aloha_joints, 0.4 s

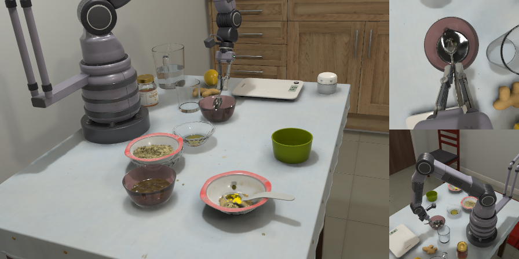R joints -44 51 116 -30 33 -16, 277 194 90, -1 -39 -92, -100 4 0, 5. Camera 707 -940 524, -39 82 -43, 92 39 -8
[-0.769, 0.898, 2.027, -0.518, 0.573, -0.276, 0.06]

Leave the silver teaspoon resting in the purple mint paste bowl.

[-0.752, 0.968, 2.033, -0.600, 0.521, -0.202, 0.00]
